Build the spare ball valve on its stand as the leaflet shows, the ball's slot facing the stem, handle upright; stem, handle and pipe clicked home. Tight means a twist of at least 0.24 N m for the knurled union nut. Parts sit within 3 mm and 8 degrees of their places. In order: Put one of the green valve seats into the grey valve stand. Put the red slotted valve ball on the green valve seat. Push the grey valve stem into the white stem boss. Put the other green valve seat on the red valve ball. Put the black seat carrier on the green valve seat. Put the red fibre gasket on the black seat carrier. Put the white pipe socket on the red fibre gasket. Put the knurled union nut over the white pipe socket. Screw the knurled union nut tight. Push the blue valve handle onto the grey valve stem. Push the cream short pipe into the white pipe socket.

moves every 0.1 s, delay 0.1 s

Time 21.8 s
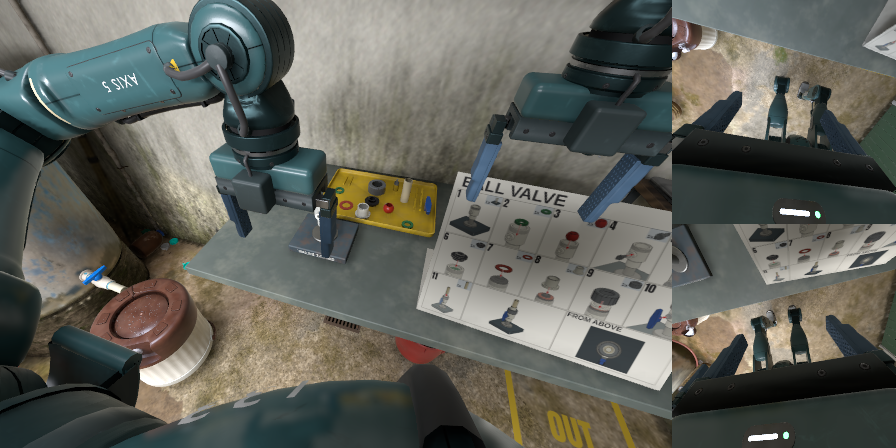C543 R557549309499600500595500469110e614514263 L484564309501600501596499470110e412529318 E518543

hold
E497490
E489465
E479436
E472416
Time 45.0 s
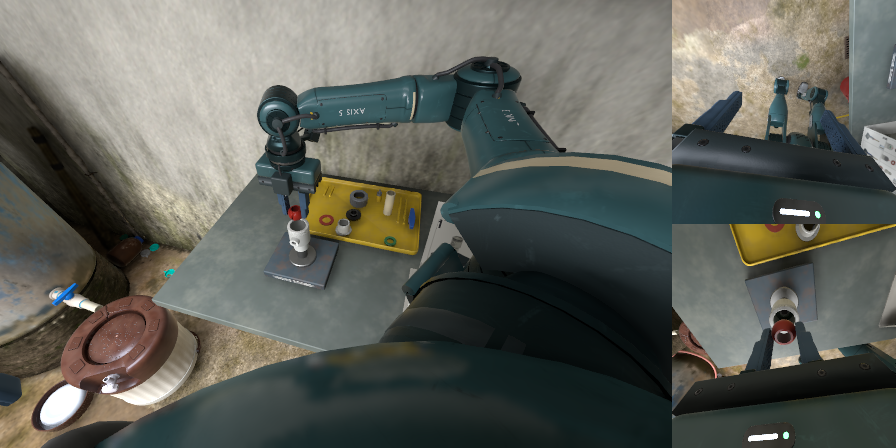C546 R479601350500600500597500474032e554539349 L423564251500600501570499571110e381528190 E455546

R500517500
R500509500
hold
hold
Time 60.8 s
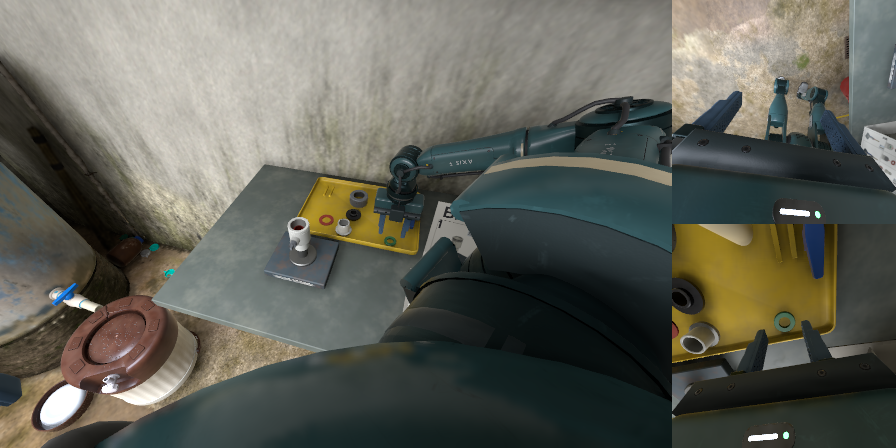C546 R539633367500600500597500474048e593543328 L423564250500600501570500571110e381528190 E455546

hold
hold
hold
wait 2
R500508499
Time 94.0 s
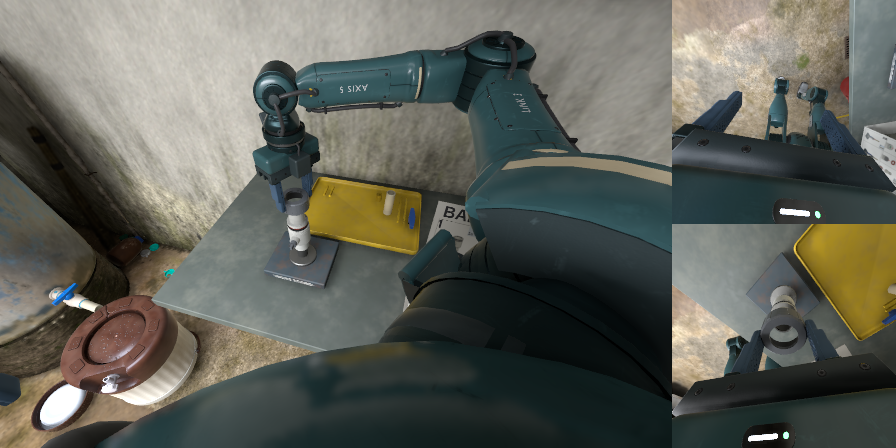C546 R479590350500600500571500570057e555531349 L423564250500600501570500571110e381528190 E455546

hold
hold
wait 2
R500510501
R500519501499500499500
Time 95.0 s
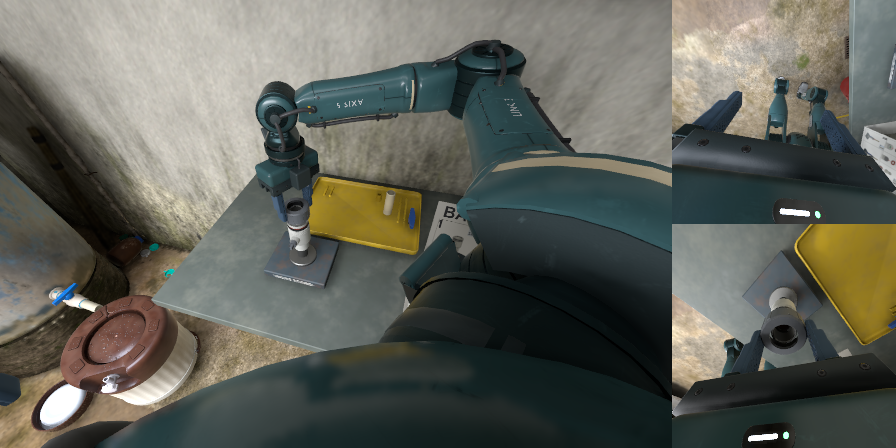C546 R479599350501600499571500570057e553534349 L423564250500600501570499571110e381528190 E455546

R500513500
R500512500
R500507500
hold
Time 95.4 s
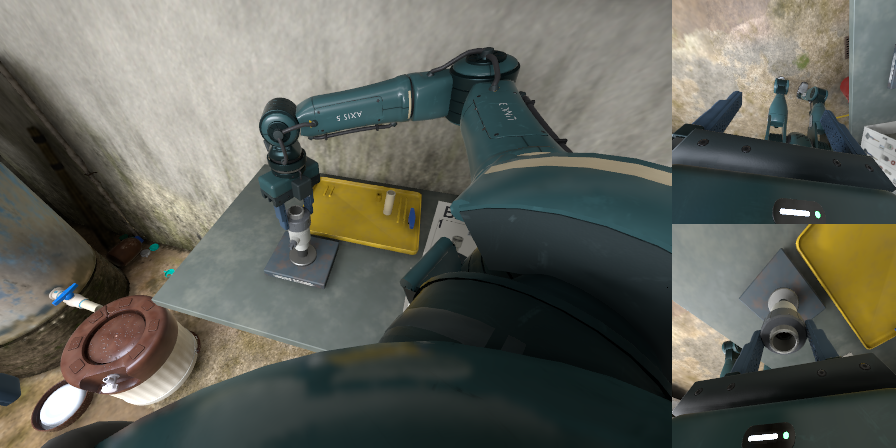C546 R479604350501600500571500570057e553535349 L423564250500600501570500571110e381528190 E455546

hold
R500500500500514500500e499497500
R500500500500530500500
R499499500500544500500
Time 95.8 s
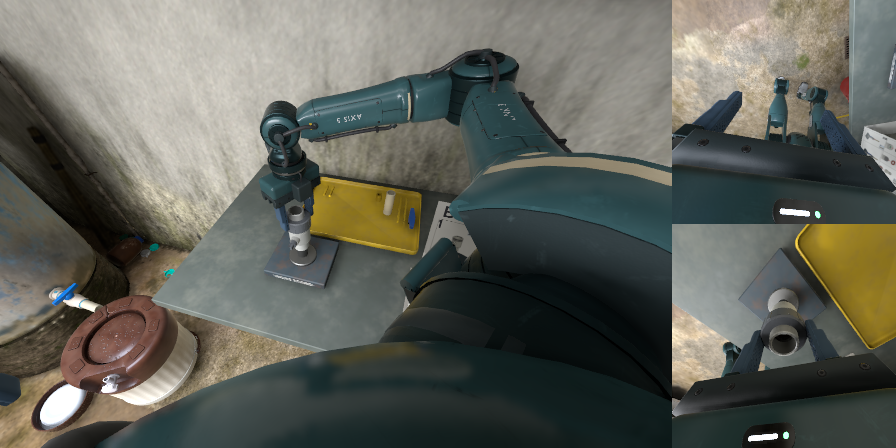C546 R479604350501600499580500561057e553535349 L423564251500600501570500571110e381528190 E455546

R500499500500553500500
R500499500500557500500e499499500
R500499500500559500500
R500499500500559500500
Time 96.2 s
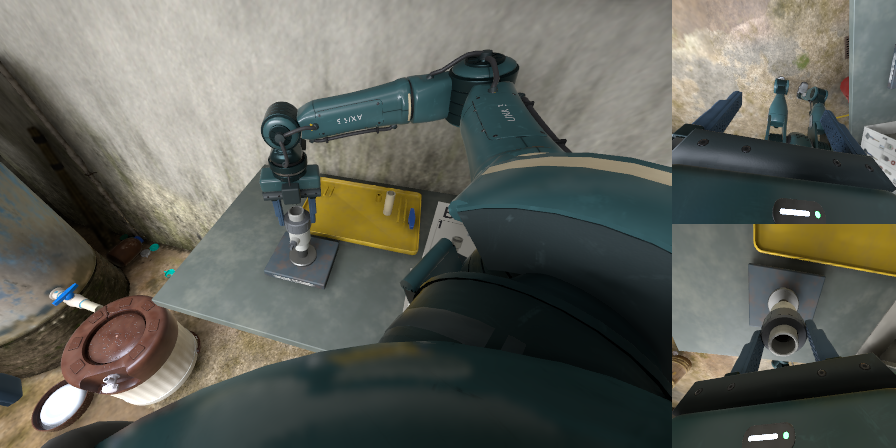C546 R479605350500600499599499490057e553536349 L423565250500600501570500571110e381528190 E455546

R500499500500559500500e501497499
R500499500500559500500
R500499500500559500500
R500499500500559500500
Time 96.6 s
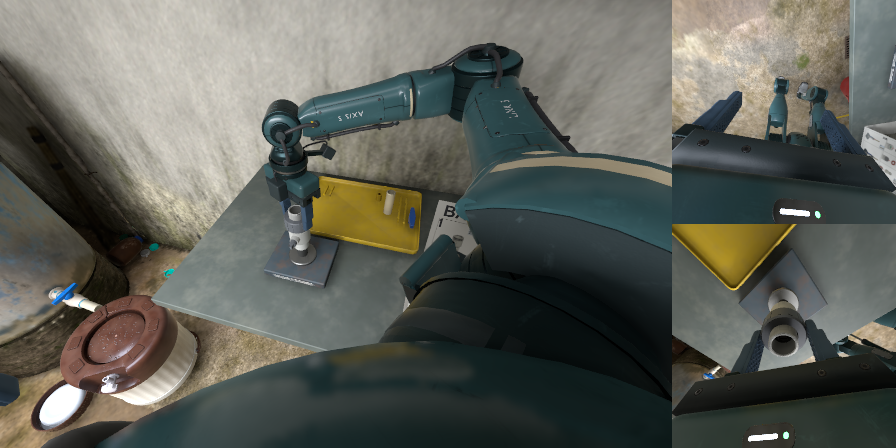C546 R479603350499600499558499419057e554534349 L423563250500600501570499571110e381528190 E455546

R500499500500559500500
R500499500500558500500e501498500
R500499500500559500500
R500499499500559500500
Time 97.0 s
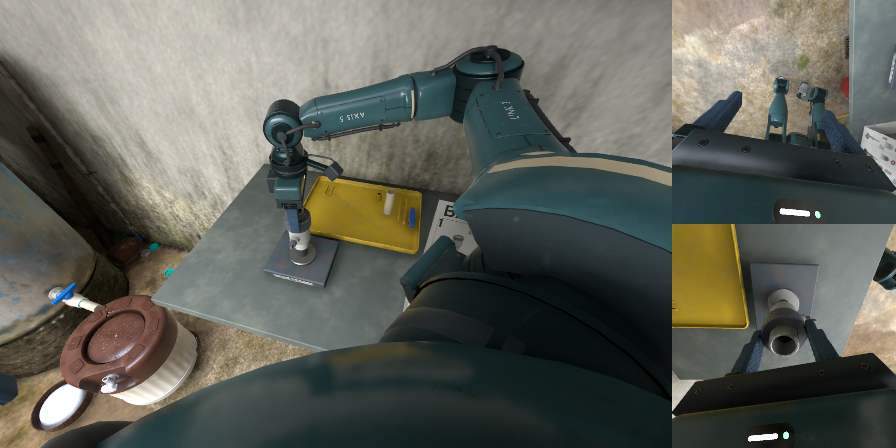C546 R479604350499600499478499402057e554535349 L423564250500600501570500571110e381528190 E455546

R500499499500558500500
R500499499500559500500e499499500
R500499499500559500500
R500499499500559500500
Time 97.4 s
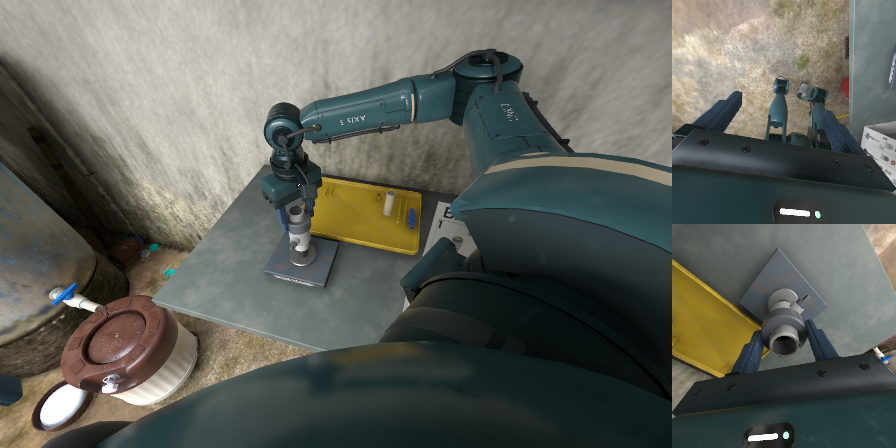C546 R479605350499600500413499451057e554535349 L423564250500600501570500571110e381528190 E455546

R500499499500559500500e499496500
R500499499500559500500
R499499499500559500500
R499499499500559500500
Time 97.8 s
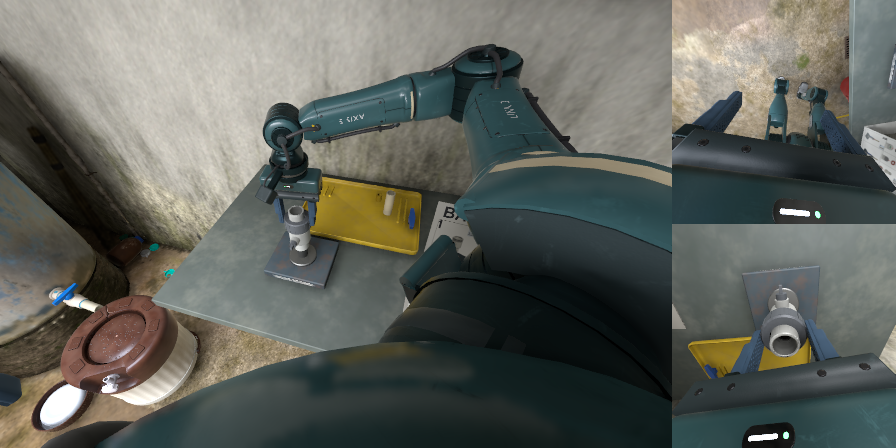C546 R479604350499600501406499533057e553534349 L423564250500600501570500571110e381528190 E455546

R499499499500557500500
R499499499500549500500e499497500
R499499500500538500500
R499499500500522500500
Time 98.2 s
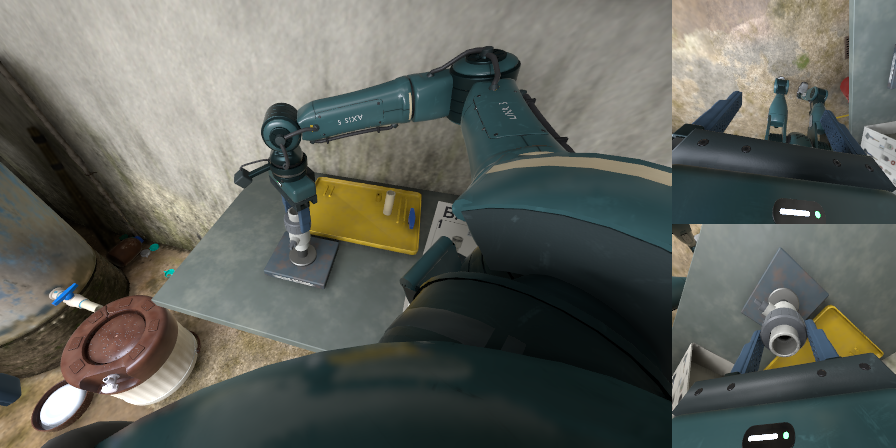C546 R479604350500600501454499589057e553533349 L423564250500600501570500571110e381528190 E455546

hold
hold
R499499500500500500500
R499499500500500500510
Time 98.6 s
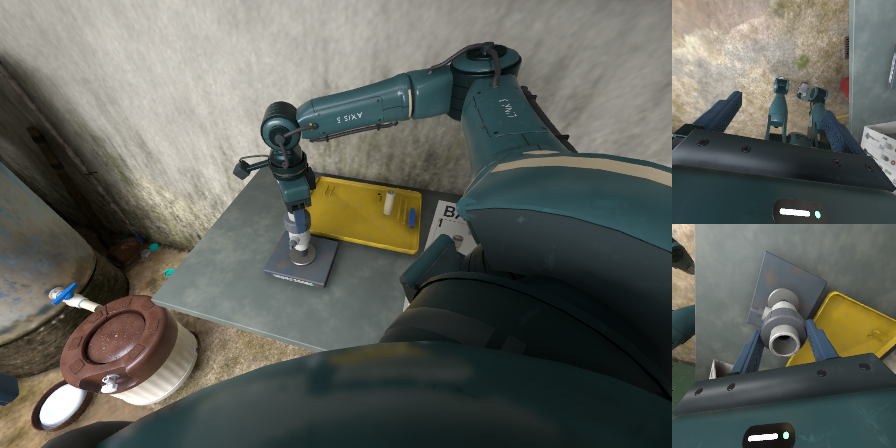C546 R479604350501600501466499594057e553533349 L423564250500600501570500571110e381528190 E455546

R499499500500500500509
hold
hold
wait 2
R500500499500498500500
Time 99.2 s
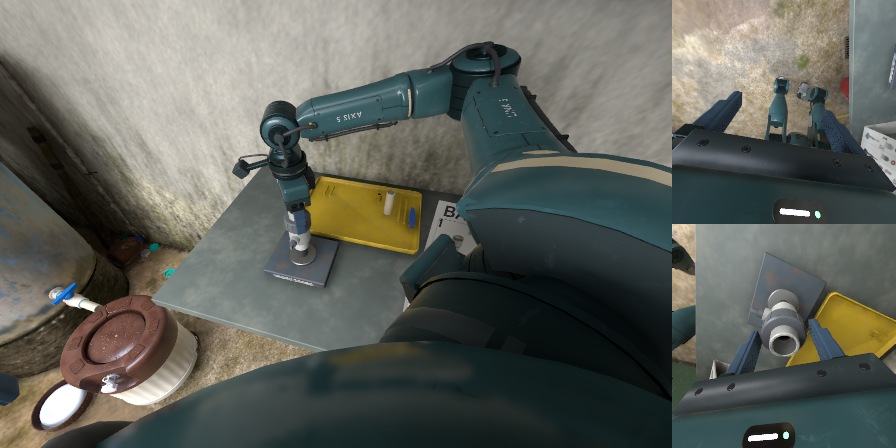C546 R479604350501600501466499594066e553533349 L423564250500600501570500571110e381528190 E455546

R500500499500486500500
R500500500500472500500
R500500500500457500500
R500500500500448500500
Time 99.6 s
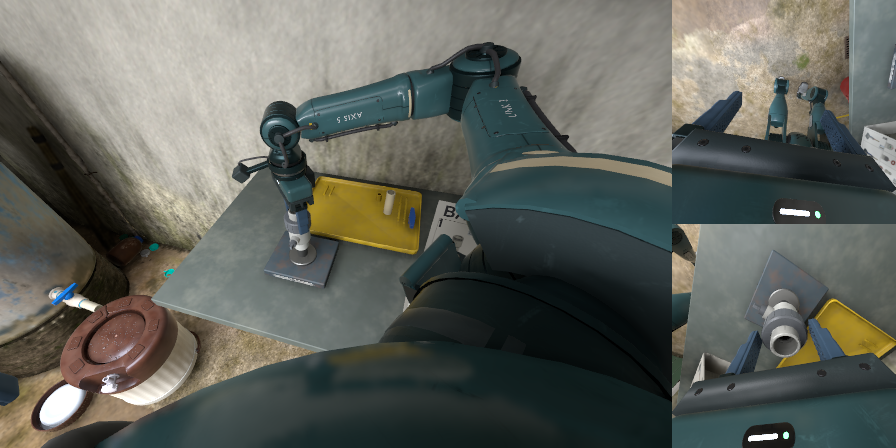C546 R479604350500600501442499581066e553534349 L423564250500600501570499571110e381528190 E455546

R501500500500443500500e502498500
R501500500500442500500
R500500500500442500500
R500501500500442500500
